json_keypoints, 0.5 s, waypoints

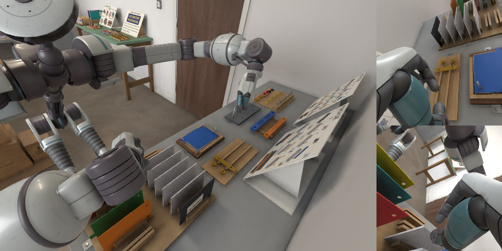R 603 28 137, -5 55 -83, -93 28 25, 4, tips 21 40 153, 24 76 155, 8 55 93. L 713 488 161, 0 0 -100, -38 93 0, 12, tips 24 -35 133, 26 -81 135, 8 -54 93. Base. Camera 948 -196 584, -47 63 -62, 77 64 6
{"right": {"points": [609.1, -38.3, 236.2, 614.1, 24.8, 133.5, 591.5, 31.7, 139.6], "thumb": [21.3, 40.5, 152.8], "index": [23.9, 75.9, 155.1], "middle": [8.1, 54.8, 92.9]}, "left": {"points": [712.5, 487.7, 281.3, 706.8, 502.7, 161.3, 718.9, 473.0, 161.3], "thumb": [24.3, -35.1, 133.3], "index": [26.2, -81.0, 135.4], "middle": [8.3, -54.1, 92.6]}, "base": [0.0, 0.0, 0.000]}

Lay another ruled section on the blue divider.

{"right": {"points": [608.7, -38.3, 199.3, 611.6, 25.5, 97.2, 593.1, 31.1, 102.2], "thumb": [21.3, 44.5, 152.8], "index": [24.8, 68.0, 155.3], "middle": [8.5, 54.3, 92.2]}, "left": {"points": [712.8, 487.6, 281.3, 707.1, 502.5, 161.3, 719.1, 473.0, 161.3], "thumb": [24.4, -34.7, 133.3], "index": [26.2, -81.0, 135.5], "middle": [8.4, -54.7, 91.8]}, "base": [0.0, 0.2, 0.000]}
